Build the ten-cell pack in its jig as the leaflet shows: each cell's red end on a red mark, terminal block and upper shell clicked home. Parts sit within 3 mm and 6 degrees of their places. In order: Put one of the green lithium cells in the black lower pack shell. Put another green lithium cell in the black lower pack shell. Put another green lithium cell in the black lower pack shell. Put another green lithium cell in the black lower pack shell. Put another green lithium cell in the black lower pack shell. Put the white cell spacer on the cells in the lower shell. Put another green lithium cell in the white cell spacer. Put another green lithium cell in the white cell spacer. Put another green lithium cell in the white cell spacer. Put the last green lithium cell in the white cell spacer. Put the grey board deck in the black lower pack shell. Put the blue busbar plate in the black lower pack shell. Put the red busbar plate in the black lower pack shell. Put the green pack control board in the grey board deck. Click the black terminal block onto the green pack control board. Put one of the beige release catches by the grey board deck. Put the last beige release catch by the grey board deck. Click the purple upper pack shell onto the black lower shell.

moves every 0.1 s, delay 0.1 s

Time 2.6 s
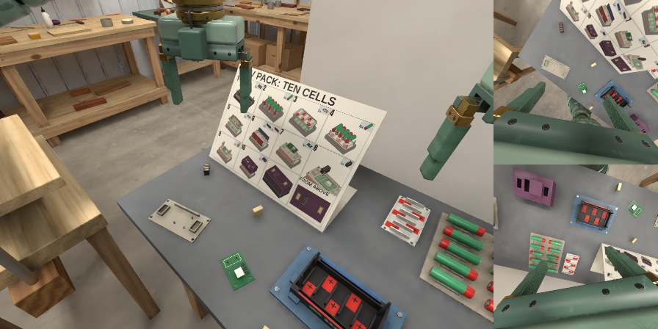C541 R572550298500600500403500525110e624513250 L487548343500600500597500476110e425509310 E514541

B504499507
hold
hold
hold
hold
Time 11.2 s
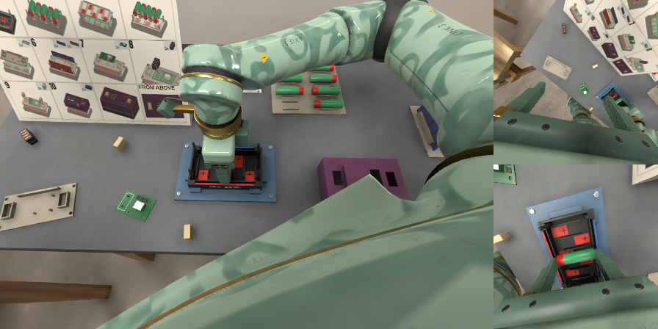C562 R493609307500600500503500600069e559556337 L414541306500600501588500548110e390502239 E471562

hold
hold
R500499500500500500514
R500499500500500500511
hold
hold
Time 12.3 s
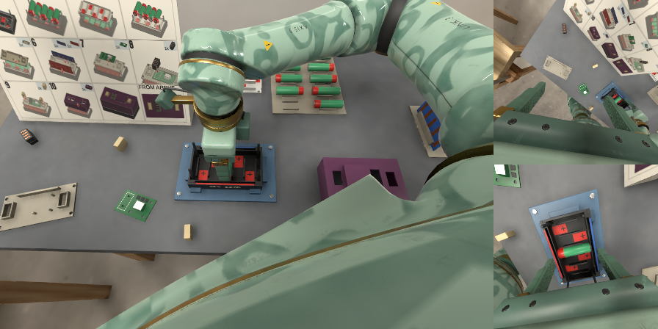C562 R494603309500600500505500600080e560552338 L414541306500600501588500548110e390502239 E471562

R528495541500533500500
R534499549500539500500
R536500551500541499500
R536499552500542499500
R535499552501541499500
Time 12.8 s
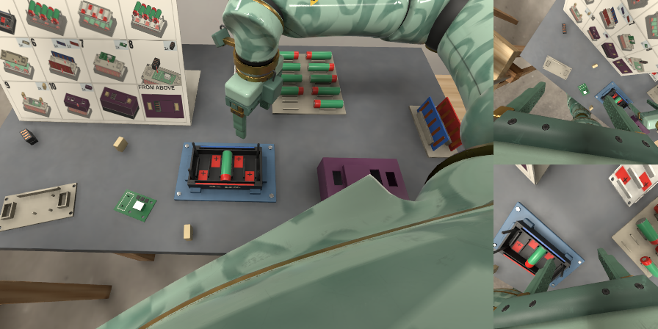C562 R509600331500600500562500578080e581550334 L414541306500600501588500548110e390502239 E471562

R535499552501541499500
R535500551501540500500
R531501544501536500500
R521505530501527500500
R512511519501517499500
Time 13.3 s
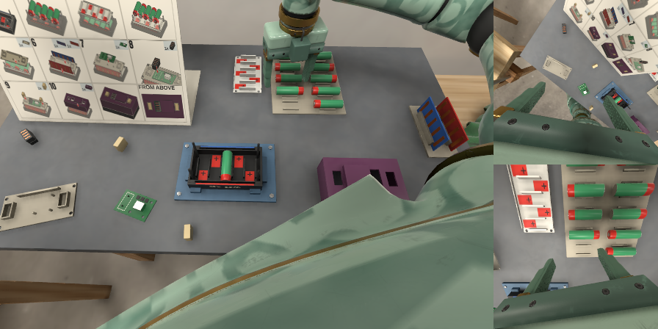C562 R527600358500600500599500515080e593549329 L414541306500600501588500548110e390502239 E471562

R506518510
R503518504
R501509501
R500502500
hold
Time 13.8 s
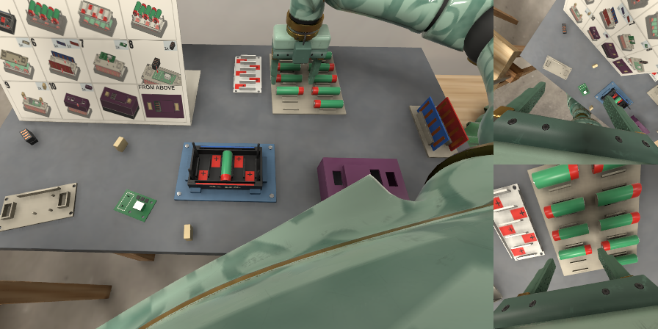C562 R531607364501600500600499499080e594552328 L414541306500600500588500548110e390502239 E471562

hold
R500511499500500501500
R500520498500501501500e500513496
R500515498
hold
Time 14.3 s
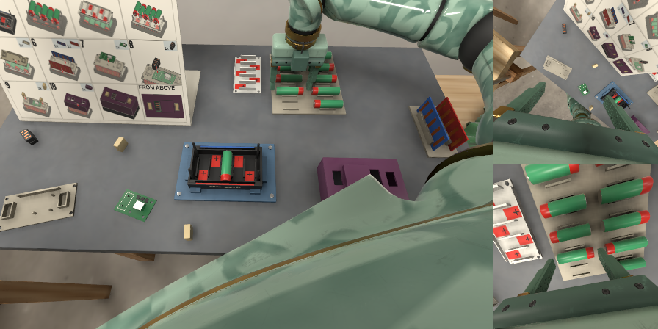C562 R531612364500600500600500499080e594554328 L414541306500600501588500548110e390502239 E471562

hold
hold
hold
R500500500500500500482
hold
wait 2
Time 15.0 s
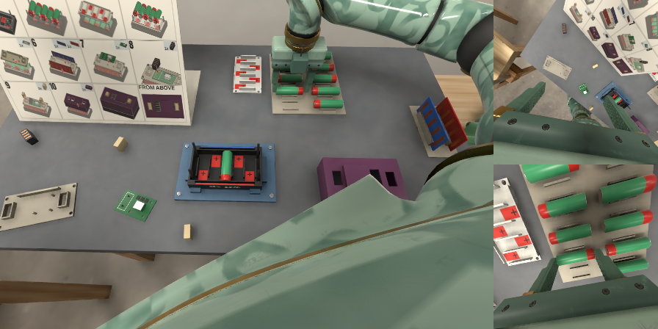C562 R531613364500600500600500499069e594555327 L414541306500600501588500548110e390502239 E471562

R500497499
R500485499500500500491
R499474498500499500500
R496472491500493500500
R490476481500486500500
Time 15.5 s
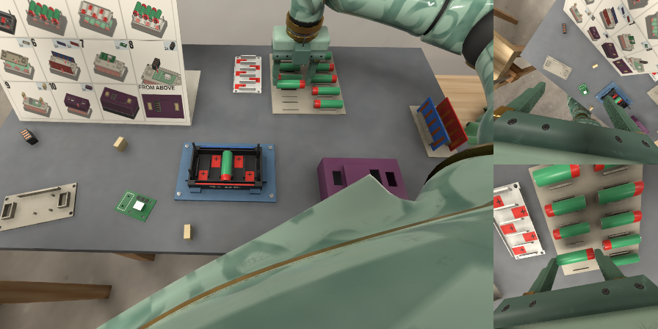C562 R530605363500600501600500501069e594553328 L414541306500600500588500548110e390502239 E471562

R481485467500474499500
R474491455501464498500
R470493448501459499500
R469494446501458499500
R469494445501457499500
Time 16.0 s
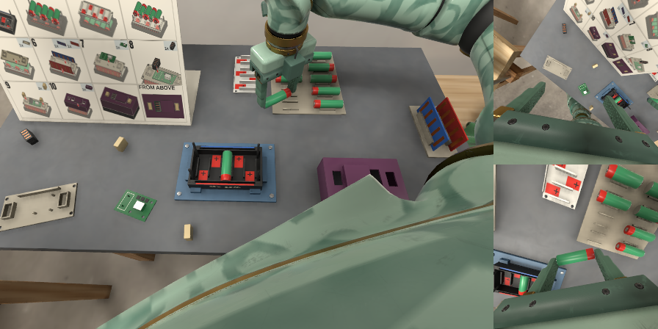C562 R520599344501600503586498550069e590550331 L414541306500600500588500548110e390502239 E471562

R469494445501456499500
R468494445501456499500
R470495449501460498500
R477500461501468499500
R485507474500478500500
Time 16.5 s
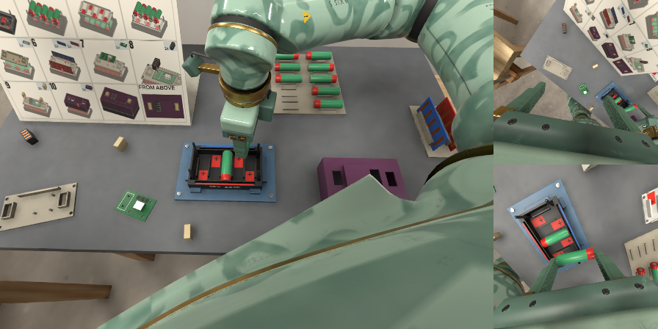C562 R503596315501600507523493597069e570548338 L414541306500600500588500548110e390502239 E471562

R492515485499489500500
R497520493
R499514497
R499505499
hold
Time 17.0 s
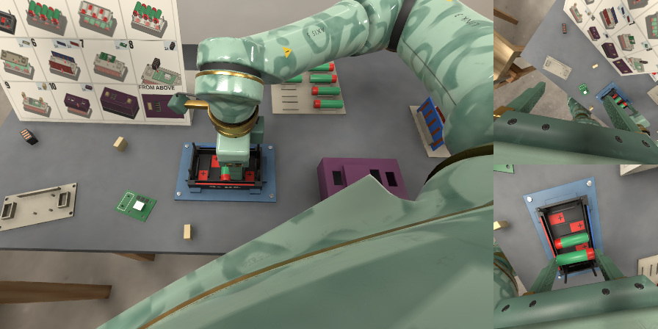C562 R499604307500600507503493600069e562552338 L414541306500600500588500548110e390502239 E471562

hold
hold
R501502499501499500500
R502504499
R502504499
R501503499
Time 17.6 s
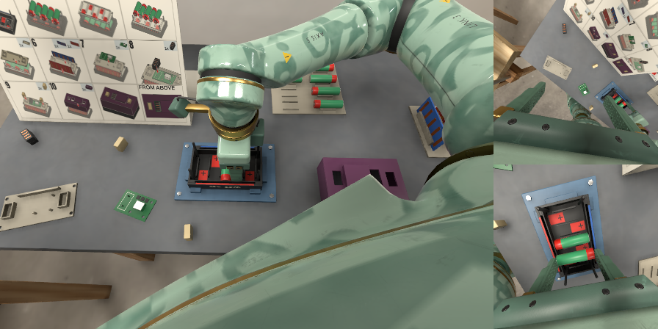C562 R499605307500600508502492600069e562552338 L414541306500600501588500548110e390502239 E471562

R500502499
R500501498
R500501498496500500500
R500503500493500501500
R501507501495500501500
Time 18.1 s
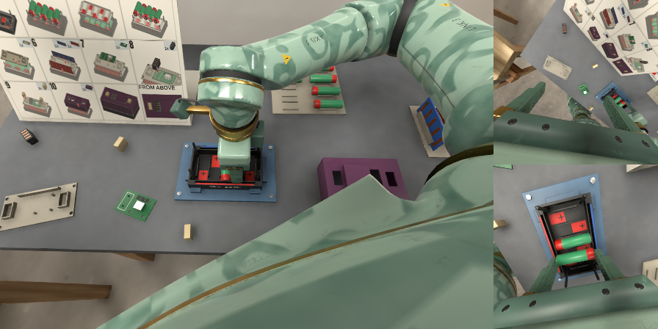C562 R499606307500600504502496600069e563553337 L414541306500600501588500548110e390502239 E471562

R501510500
R500507499
hold
hold
hold
R500499500500500499514
